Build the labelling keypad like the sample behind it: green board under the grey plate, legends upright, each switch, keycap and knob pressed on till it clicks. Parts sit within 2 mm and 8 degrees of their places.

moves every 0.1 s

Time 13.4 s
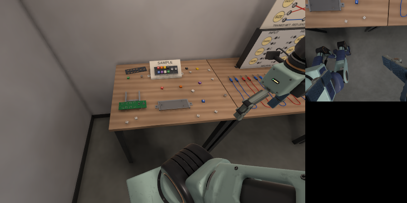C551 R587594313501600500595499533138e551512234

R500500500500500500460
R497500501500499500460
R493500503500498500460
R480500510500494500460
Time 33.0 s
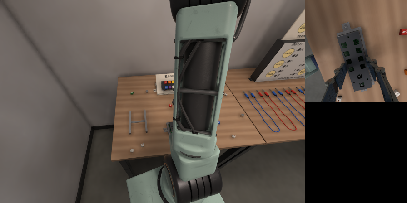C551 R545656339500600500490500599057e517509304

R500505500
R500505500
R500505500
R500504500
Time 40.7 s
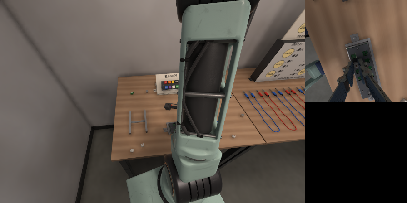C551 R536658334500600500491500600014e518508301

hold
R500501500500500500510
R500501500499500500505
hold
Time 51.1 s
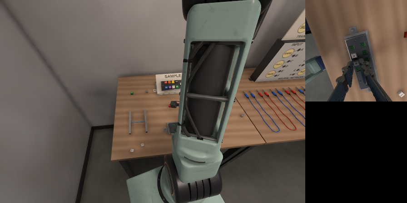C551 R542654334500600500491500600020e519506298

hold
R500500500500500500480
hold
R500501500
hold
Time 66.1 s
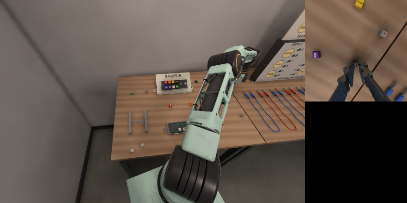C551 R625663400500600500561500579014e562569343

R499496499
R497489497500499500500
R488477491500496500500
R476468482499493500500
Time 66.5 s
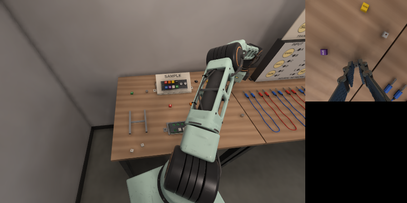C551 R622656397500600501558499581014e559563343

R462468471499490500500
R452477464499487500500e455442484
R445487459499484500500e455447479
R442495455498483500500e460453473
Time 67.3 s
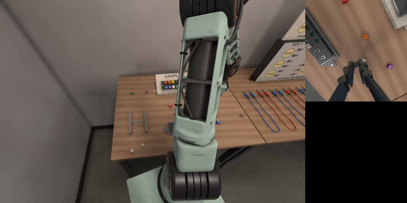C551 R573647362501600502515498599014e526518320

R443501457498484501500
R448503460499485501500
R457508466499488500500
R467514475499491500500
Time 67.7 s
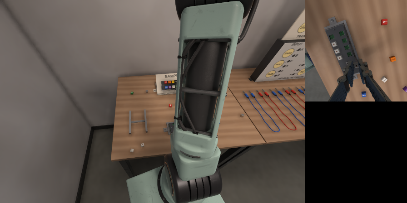C551 R552649346501600501494499600014e519509304

R479517485499494501500
R490516493499497501500
R497511497
R499506499
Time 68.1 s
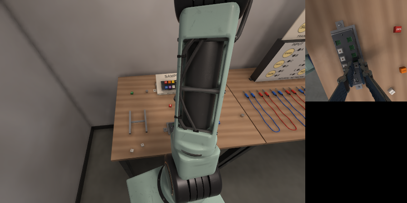C551 R547655343500600500490500600014e519510306

R500502500
hold
hold
R500501500501499500500
R500502500
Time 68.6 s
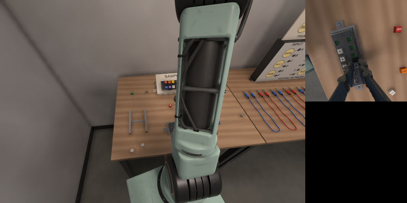C551 R547656343500600500490500599014e519510306

R500503500
R500504500
R500504500
R500503500
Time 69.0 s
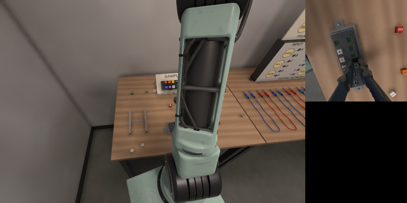C551 R547657343500600501489499599014e520511308

hold
hold
R500501500500500500510
R500501500500500500505
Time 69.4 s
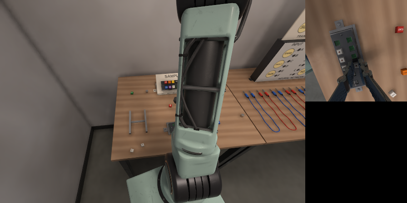C551 R547657343500600501489499599016e520511308

hold
hold
R500500500
R500497500
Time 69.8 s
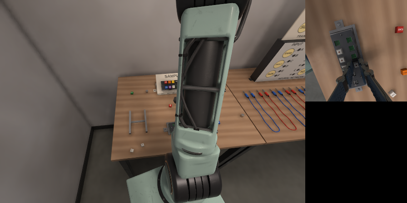C551 R547657343500600501489499599019e520511308

R500494500e495497496
R500492500
R500493500
hold
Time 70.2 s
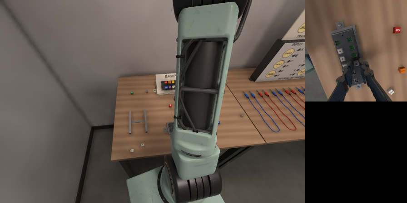C551 R547654343500600501489499599020e518510306

R500499500
hold
R500500500500500500480
hold
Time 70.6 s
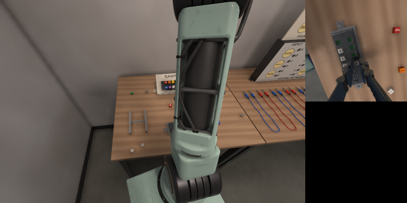C551 R547654343500600501489499599016e518510305

hold
hold
hold
hold
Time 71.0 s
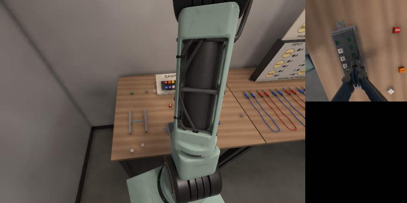C551 R547654343500600501489499599000e518510305

R500501500
R500503500
R500505500
R500507501
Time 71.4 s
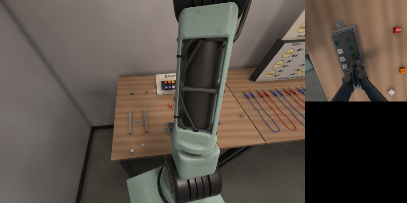C551 R547655343500600501489499599000e519510307

R500508500
R500509500
R500509501
hold
hold
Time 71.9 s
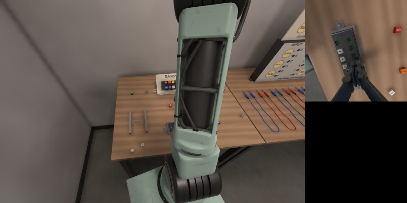C551 R548656343500600501490499599000e519510308

R500504501
R500499500
R500491500
R500484500
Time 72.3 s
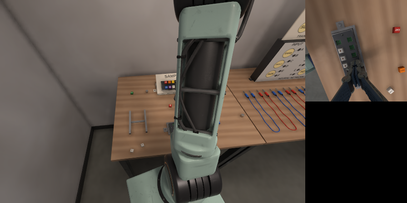C551 R547653343500600501489499599000e519509305

R500486500
R500493501
R500497501
R500499500
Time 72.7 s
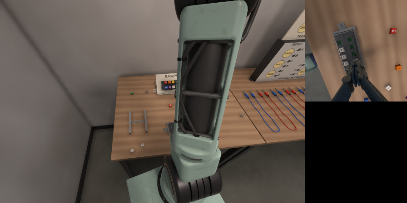C551 R547650343500600501489499599000e518508301

hold
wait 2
B499497500
B496491500
B493484500
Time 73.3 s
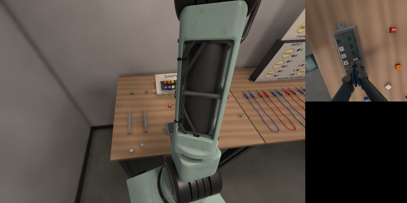C551 R548650343500600501489499599000e518508301

B490478500
B488473500
B486470500
B485468500
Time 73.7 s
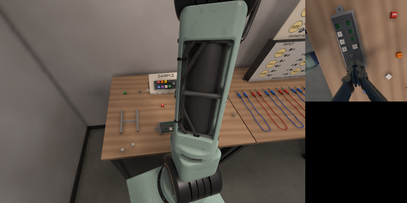C551 R547650343500600501489499599000e518508301

B485467500
B485467500
B486467500
B487470500
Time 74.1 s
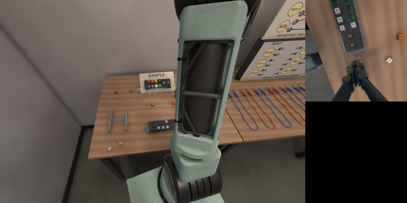C551 R547650343500600501489499599000e518508301

B488474500
B490479500
B493484500
B496490500
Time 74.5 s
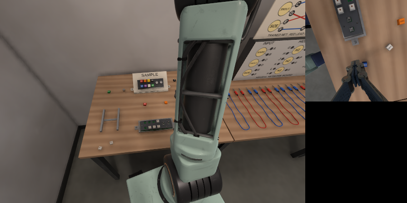C551 R547650343500600501489499599000e518508301

hold
hold
hold
hold
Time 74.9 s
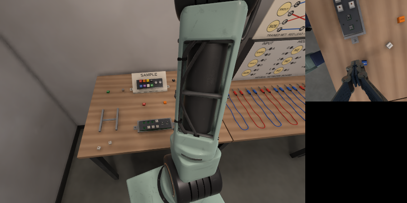C551 R547650343500600501489499599000e518508301

hold
R500499500500500500536
R501496503500501500500
R503493508500504500500
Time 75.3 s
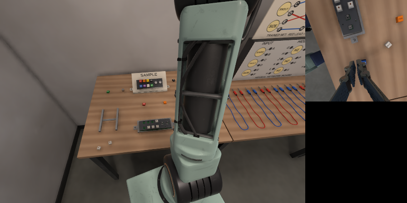C551 R548649344500600501491499600013e518507301

R508494521500510500500
R514497536501517500500
R521500551501524501500
R524500560501529501500
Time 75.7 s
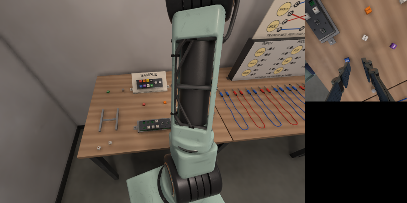C551 R555647362500600501521499598036e517512310

R526500565502531501500
R526500566502532501500e498534544
R527500565502531501500e501538542
R526500565503531501500e506540539
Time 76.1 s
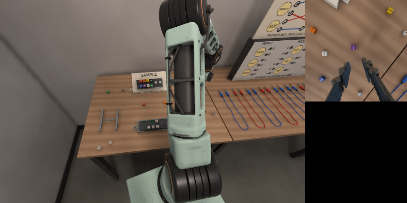C551 R567647390499600503564498577036e518528330

R527500565503532501500
R527500566503532501500
R525503562503529501500
R524505558503527501500
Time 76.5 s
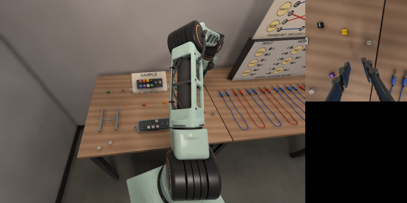C551 R578648418500600505591498540036e526549346

R520511549503523501500
R516517537502518501500
R511517525502512501500
R507515514502506501500
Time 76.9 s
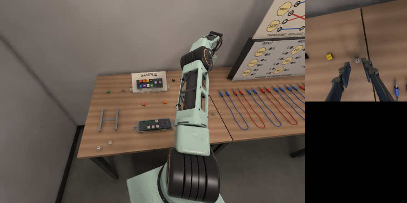C551 R584655431499600506598500518036e540571352

R503509506
R501505502502501500500
hold
hold
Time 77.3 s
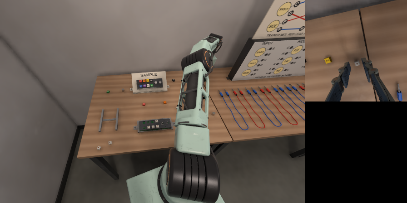C551 R585657433499600508599499516036e541573352

hold
hold
R501503500500498500500
R502506499500496500500
R502509498500496500500
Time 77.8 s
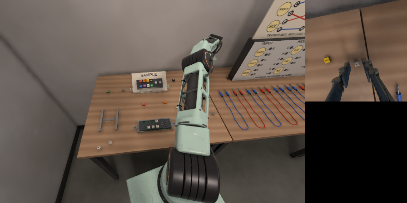C551 R585658432499600508598499519036e542574352

R502509499500497500500
R501508499
R500507500
R499505500
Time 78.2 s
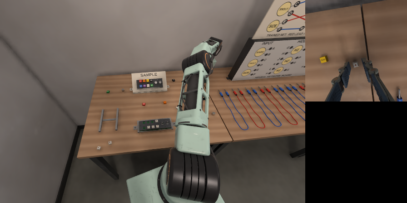C551 R585662432499600508598500522036e542575352

R500504500
R500503500
R500503500
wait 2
R500500500
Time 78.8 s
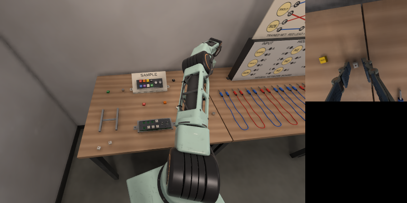C551 R585663432499600508598500522036e542576353

R500498500500500500490
R500498500500500500472
hold
hold
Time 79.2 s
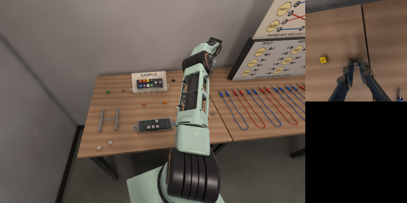C551 R585662432499600508598500522015e542575352

hold
R499497500500499500500
R498491498
R491480491500496500500
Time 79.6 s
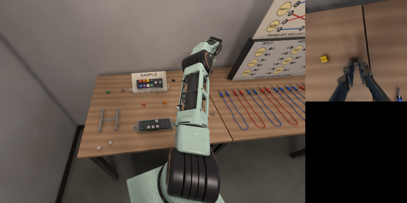C551 R585660431498600508597500523014e541573352

R483471482500491500500e471459495
R471469471500486500500
R462475461499482500500
R454485453498478500500
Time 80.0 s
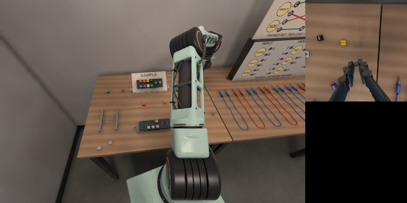C551 R573649420497600509591499542014e526551347

R452494450498476499500
R452499450498476500500e469459469
R452500449498476500500e474464467
R452500449499476500500e479466465
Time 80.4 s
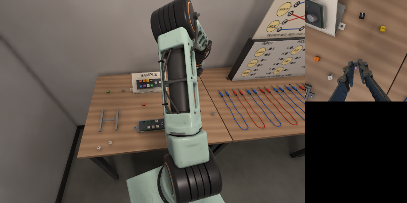C551 R552647398495600507570499571014e512531333

R450500449499475500500
R451500449498475500500
R452500451498476500500
R451500450499476500500
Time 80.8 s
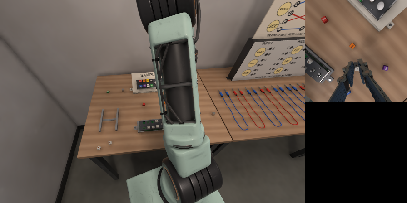C551 R530647376493600504539499592014e506517315

R453500451499476500500e493480464
R454501452499477501500e495484466
R457501455499479501500
R465505463499482500500
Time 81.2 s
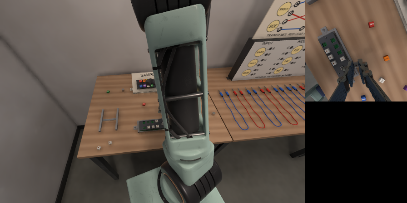C551 R509647355492600502505499600014e504509300

R472510471499486500500
R482514482499491500500
R490513490500495501500
R496509496500498501500
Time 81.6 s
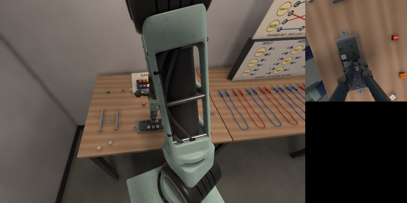C551 R500652346493600500490500599014e502509298

R499505500
hold
hold
hold
